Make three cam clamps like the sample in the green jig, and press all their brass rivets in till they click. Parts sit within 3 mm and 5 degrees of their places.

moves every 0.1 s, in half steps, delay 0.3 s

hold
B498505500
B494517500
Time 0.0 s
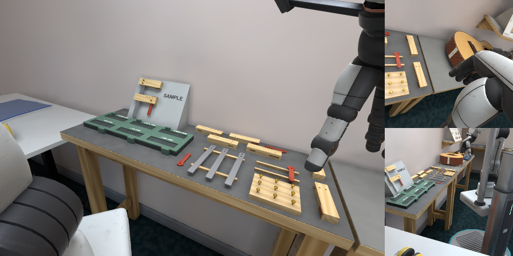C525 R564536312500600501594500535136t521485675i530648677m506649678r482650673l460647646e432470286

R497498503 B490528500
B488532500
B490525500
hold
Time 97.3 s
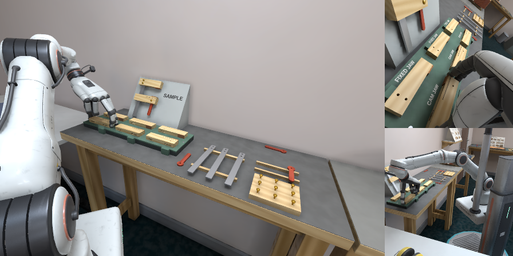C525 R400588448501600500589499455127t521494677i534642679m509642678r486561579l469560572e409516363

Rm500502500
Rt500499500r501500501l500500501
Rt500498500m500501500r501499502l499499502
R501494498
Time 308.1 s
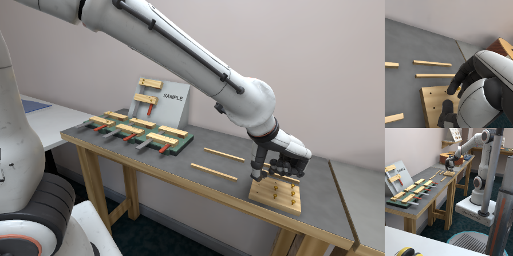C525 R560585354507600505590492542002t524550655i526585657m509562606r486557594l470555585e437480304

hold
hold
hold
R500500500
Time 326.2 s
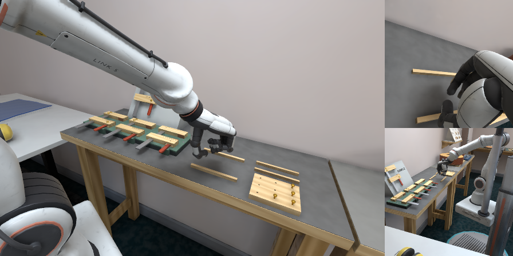C525 R521585377506600505587492548003t524549655i525585657m509562605r486558594l470556585e420483289

R575500431499500496500
R577500431
R581502428500498498500
R581504428
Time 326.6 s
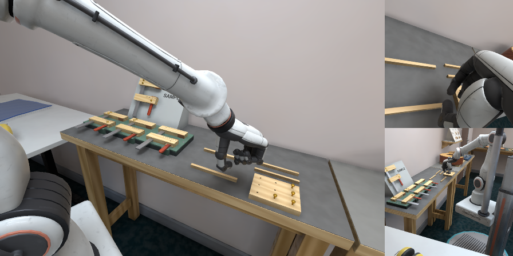C525 R538585363506600505587492550002t524550655i525585657m509562605r486558594l470556585e422482296

R571504437500498498500
R555502449
R535502466
R522500480
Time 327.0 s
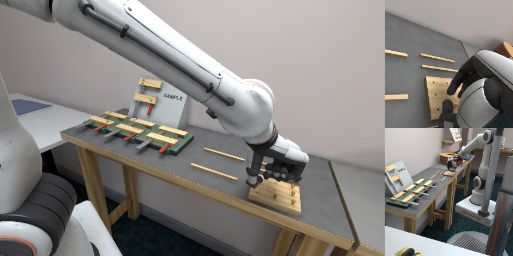C525 R555585348506600506586492551002t524550655i525585657m509562605r486558594l470556585e432480302

R508500492
hold
hold
hold
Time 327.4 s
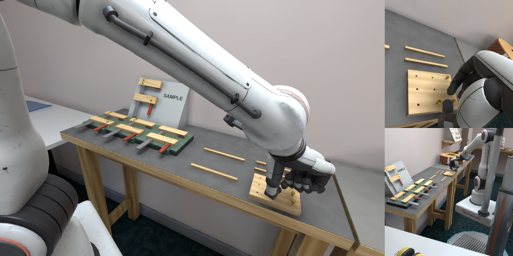C525 R563586341507600506586491551002t524550655i525585657m509562605r486558594l470556585e440481304

R500500500
hold
R499504502500500498500
R497508505
R495518505500500498500
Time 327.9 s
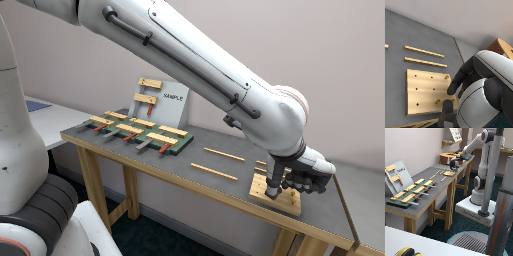C525 R563586341507600506586491551002t524550655i525585657m509562605r486558594l470556585e440481304

R495526505
R495528505500500498500
R497526503
R498520500
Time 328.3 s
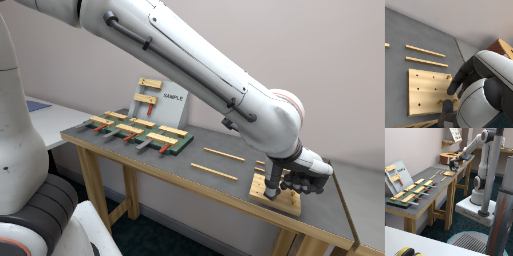C525 R562588342508600505585490551002t524550655i525585657m509562605r486558594l470556585e440481304

R500512500
R500506500
hold
hold
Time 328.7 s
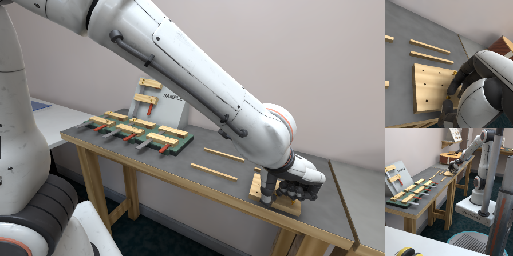C525 R562594343509599505585490551002t524550655i525585657m509562605r486558594l470556585e443481304

Rt500502501i500497500
Rt500503501i500496500
Ri500496500
Rt500503501i501496500
Rt500500499i500498499
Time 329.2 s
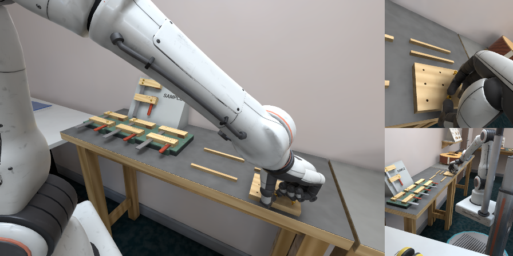C525 R562594343509599505585490551001t524551654i525584657m509562605r486558594l470556585e443481304

Rt500503498i501495497m500500497r500500496l500500497
Rt501506496i501492495m500499495l501500496
Rt501507497r500500496
Rt501507498m500500495r500500496l501501496
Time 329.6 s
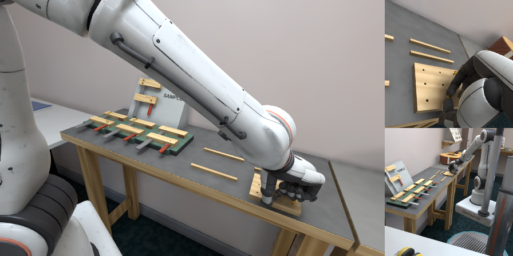C525 R562594343509599505585490551000t524553654i526581657m509562605r486558594l470556585e443481304

Rt501507498m500500495r500500496
Rr500500496l501501497
Ri501493497m500500496r500501496l500501497
Rm500500496r500501496l500501497
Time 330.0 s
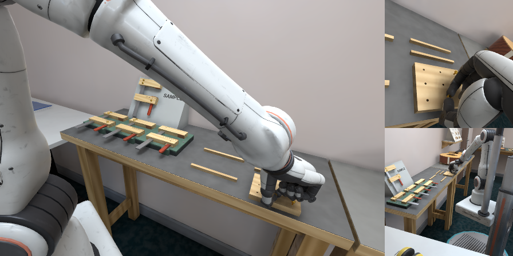C525 R562595343509599505585490551000t524554653i526579656m509562599r486557588l470556580e443481304

R500498500
R500494500m500501496r499501496l500501497
R500488500
R500480500
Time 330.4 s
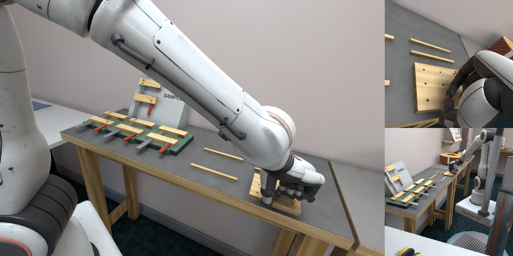C525 R562595343509599505585490551000t524554653i526579656m510562594r486558584l470558576e443481304

R499478502m500502498r500502498l500501499
R494482508
R486486518
R477482531
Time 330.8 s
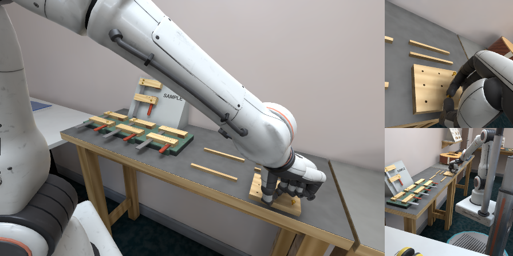C525 R562592343509599505585490551000t524554653i526579656m510563590r486559581l469559573e442481304

R470474545
R457466558
R444468564
R434474564
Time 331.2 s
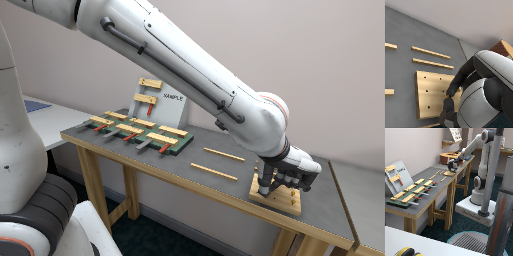C525 R559589347509599505585490551000t524554653i526579656m510564589r486560579l469560573e438481304

R425480564
R419488562
R414494559501500504500
R411500556
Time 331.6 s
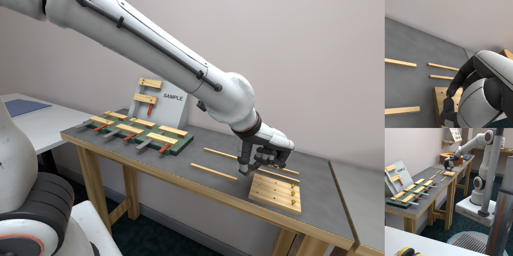C525 R548582360510599504585489551000t524554653i526579656m510564589r486560579l469560573e428481300

R409502556
R409500556
R409500556
R409502556501498506500
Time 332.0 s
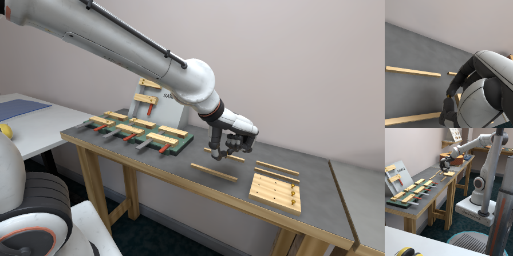C525 R529581373509599504586490551000t524554653i526579656m510564589r486560579l469560573e420482292

R409502556
R412504553
R409504556t502507497r499501500
R409502556
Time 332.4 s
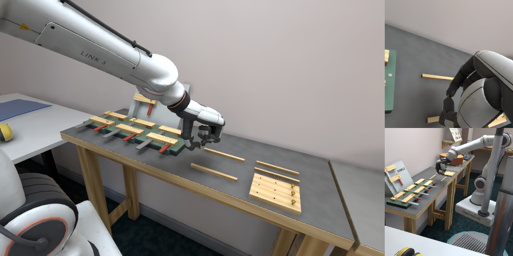C525 R509580385509599505585490551000t524554653i526579656m510564589r486560579l469560572e420484283

R410502554
R409502556
R410504554
R411506556
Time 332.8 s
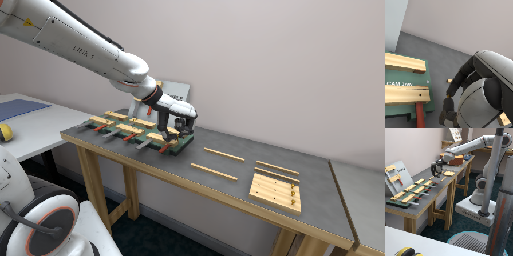C525 R489581397509599505585490551000t525554653i526579656m510564589r485561580l469560573e427484281

R413508555
R419512554
R424514550
R436514541
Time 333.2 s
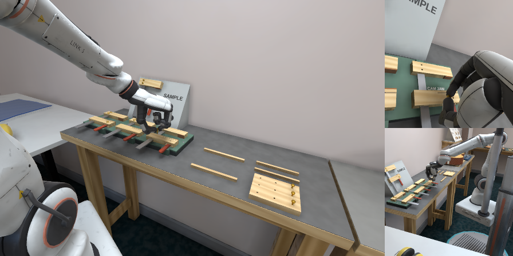C525 R469581410509599505585490551000t525554653i526579656m510564589r485561580l469560573e434482289

R452512531
R468510520
R483506513
R495502503
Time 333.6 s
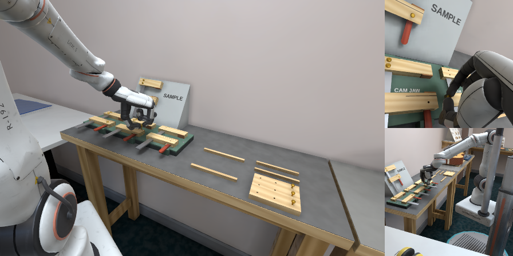C525 R452583421509600504585490551000t525554653i526579656m510564589r485561580l469560573e435480302

Rt501506497i501495498r500501499
Rt501503499i500498500l500500499
hold
Rm500499501r500500501l501499500
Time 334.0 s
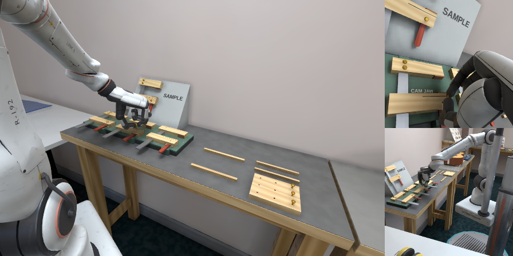C525 R447585424508600504585491551000t525554653i526579656m510564589r485561580l469560573e434481307

R501502498
R501504498
R501506496
R501506496
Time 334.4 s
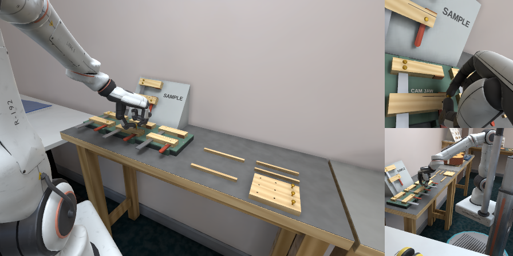C525 R447585424507600504585491551000t525553654i526580657m510564589r486561580l469559572e434481307

R501504496
R501502498
R501504498i501497498l500500501
Ri501496498
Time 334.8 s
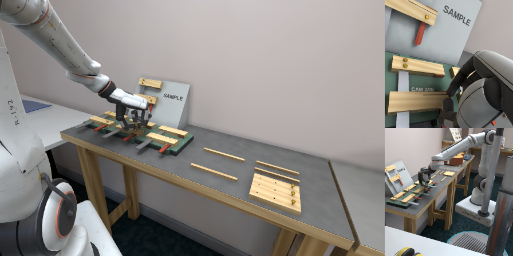C525 R447586424507600504585491551000t525553654i526580657m510563590r486561580l469559572e434481307

R501498498t501505498i501495497r500500499l500501500
hold
Rt501506498i501494498
Rm500501499
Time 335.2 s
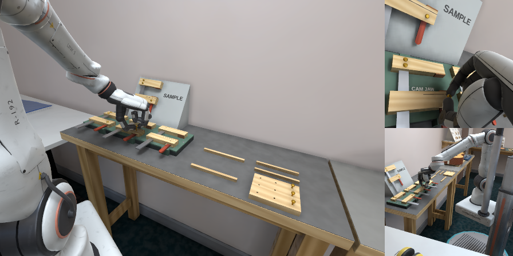C525 R447587423507600504585491551000t525554653i526580656m510564590r486561580l469559573e434481307

hold
hold
R501498498t500503499i500497498r500501499l501500499
R501496498l501500500
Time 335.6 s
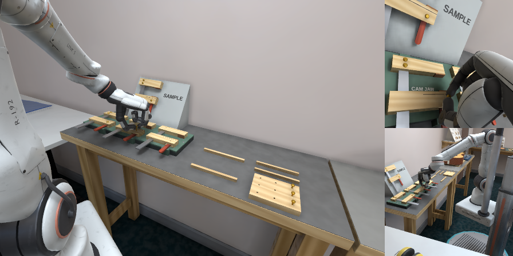C525 R447587423507600504585491551000t525554654i526580657m510564590r486561580l468560572e434481307

Rm500499501r499500500
R501498498
R503500495
hold
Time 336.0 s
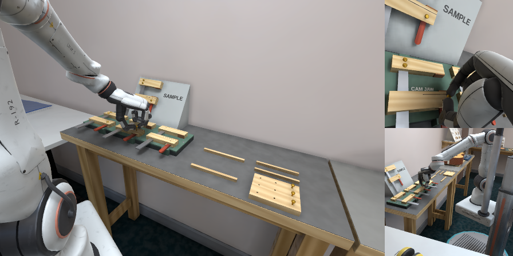C525 R447586423507600504585491551000t525554654i526580657m510564589r486562579l469560572e434481307

R501500498
R502502500
R502504500
hold
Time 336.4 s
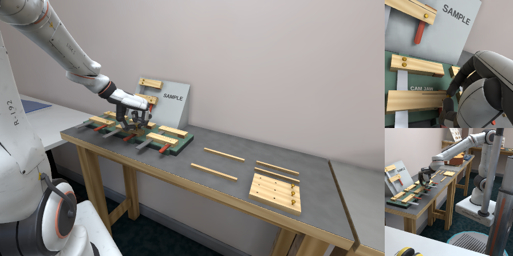C525 R448586423507600504585491551000t525554654i526580657m510563590r485561580l469560572e434481307

R500502498
hold
R501502498
R501502498
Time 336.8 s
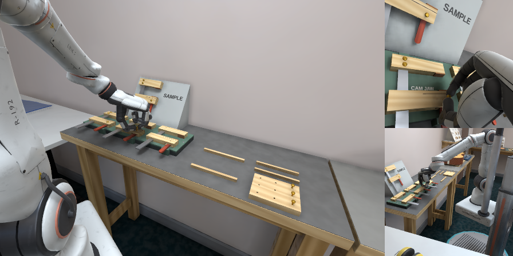C525 R448587423507600504585491551000t525554654i526580657m510563590r485561580l469560572e434481307

R501502498
R501502498
R501504498
hold
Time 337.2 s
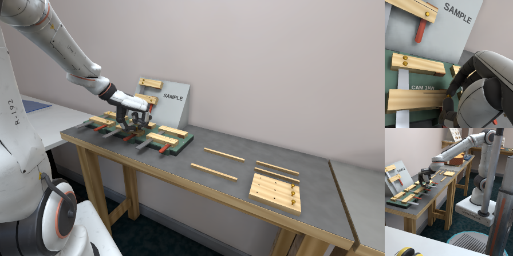C525 R448588423507600504585491551000t525554654i526580657m510563590r485561580l469560572e434481307

R501498498t501505498i501495498
hold
hold
Rm500501499
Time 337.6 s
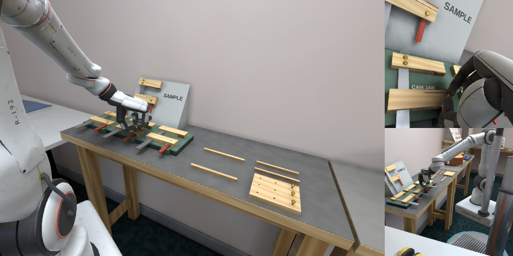C525 R448588423507600504585491551000t525554654i526580656m510563590r485561580l469560572e434481307

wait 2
Rt500502499i500497499
Rt500501500i500499500m500499501l500500501
Rt500499500i500501500l500500501
Rt500498500i500502500l501500500
Rt500497500i500503500l501500500
Rt500497500i500503500
Rm500500501r500499501l500499501
Rm500499508r501498506l501498505
Rr500499506l502497507
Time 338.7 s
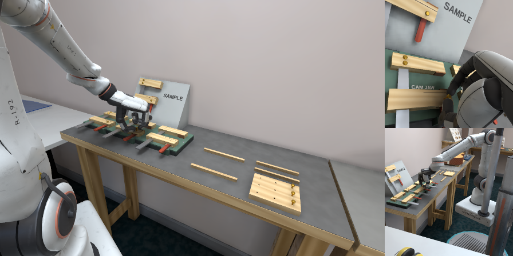C525 R448588423507600504585491551001t525551654i526583657m510563590r485561580l468560573e434481307

Rt500499501m499500509r500499505l501499504
R500494500m499500508r500500503l500500502
R500484498m499499507r500500503l500500502
R501478498r500500503l501500503
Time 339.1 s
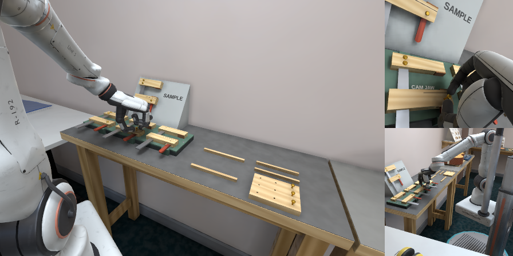C525 R448588423507600504585491551003t525549654i526584657m510562597r485560586l469557578e434481307

R501476498i499500500m500500502r500500503
R500480500t499505500i500495500r500498505l501499504
R499488502
Rt500505500i501494500r500498503
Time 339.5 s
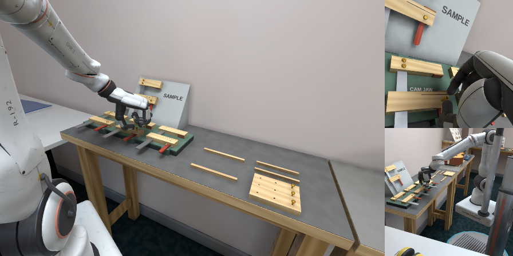C525 R448585423507600504585491551003t525549655i526585657m509561604r486559589l469557581e434480306

R500500502t500504500i500494500
R500500500i500494500
Rt500503500
Rt500504500
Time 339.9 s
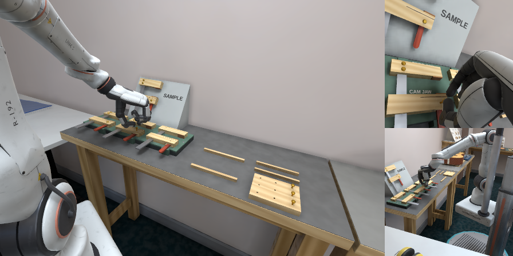C525 R447583424507600504585491551000t524554655i526580657m509562605r486557594l469556584e434480306

Rt500501499i500498498
Rt501503498i501494497m500500499r500500498l501500499
R501502498t501503498i502494497m500500495r500500496l501501496
R501506498t500502499i501496499r500500496
R501510498m499500495r500500496l501501496
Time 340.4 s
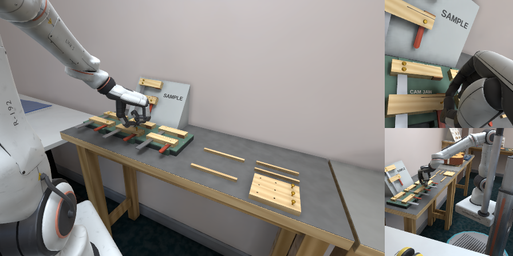C525 R447583424507600504585491551000t524557655i526576657m509562605r486557594l469556584e434480306

R501510498i500498499m500500496r500501496l500501497
R501510498t500502499m500501497
R501514498l500500499
R501516498t501506497i501494497r500501498
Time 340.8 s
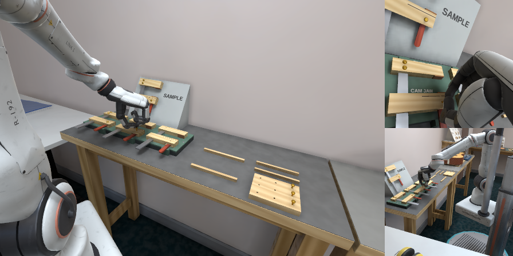C525 R447585424507600504585491551000t524557654i527574656m509562598r486557588l470557579e434480307

R501516498t501509496i501491496m500500497r500501497l500500497
R501514496m500500496r500501496
R503516495m500500496r500501496l501501497
R503520495m500500496r500501497l501501497
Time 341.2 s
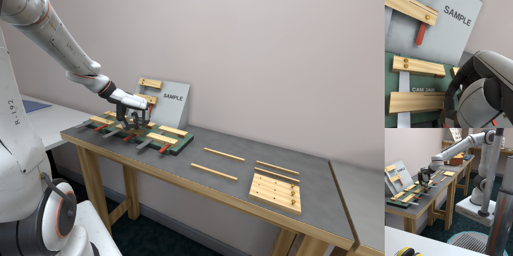C525 R447587424507600505585491551000t524557654i527573656m509563597r486558586l469557578e434481307

R502524493m500501497r500501497
R502526493m500501497r499502498l500501498
R503524495r499502498
R501498498
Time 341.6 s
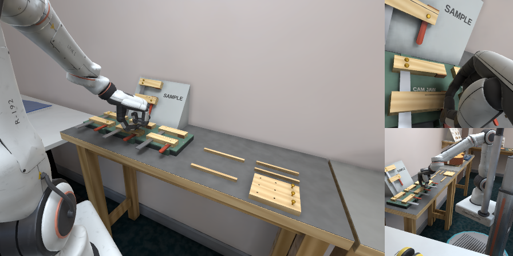C525 R447588424507600505585491551000t524557653i527573655m509563591r486559582l470558574e434481308

Ri501493497
R501502498
hold
hold
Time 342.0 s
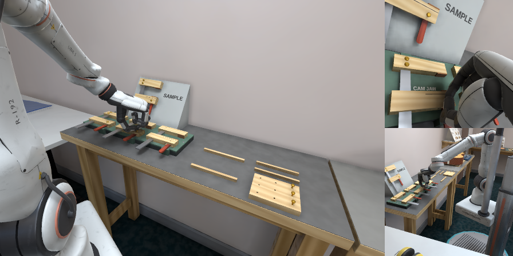C525 R447588424507600505585491551000t524557654i527572656m509564589r485561580l469559572e434481308

hold
R501486496
R501474496
R501478498
hold
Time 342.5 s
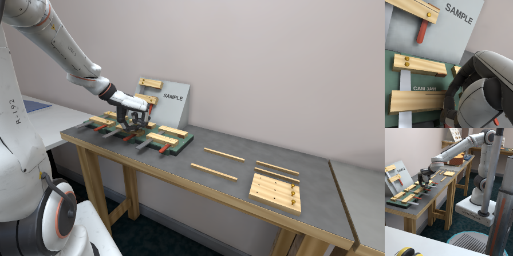C525 R447588424507600504585491552000t524557654i527573656m509564589r485561580l469559572e434481308

hold
R511498493
R525498485t501505498i501497498m500500503r500499502l501499502
R545498474500502500500t501498500i500505500m500500506r500497509l501499505
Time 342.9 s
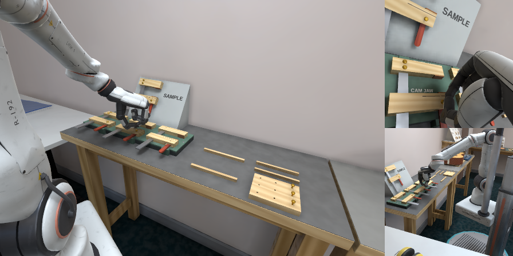C525 R447585424507600504585491551000t524557654i527573656m509564589r485561580l469559572e434481307

R561498464t501493501i499510501m500496511r500497507l502496508
R583498452t500492501i498510501m500498512r500498511l501497509
R599498444500502500500
R612498439502504500500m500502505r500499504l500500504
